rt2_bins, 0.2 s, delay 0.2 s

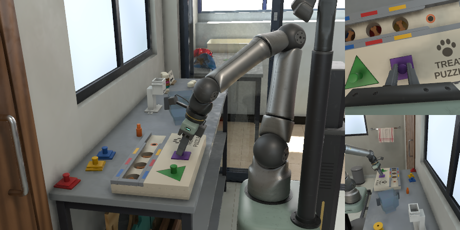R 329 102 68, 38 -4 -92, -10 -99 0, 20. Camera 107 1162 569, 21 -92 -33, -98 -21 -3

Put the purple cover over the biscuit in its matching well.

0 128 128 128 128 128 128 255
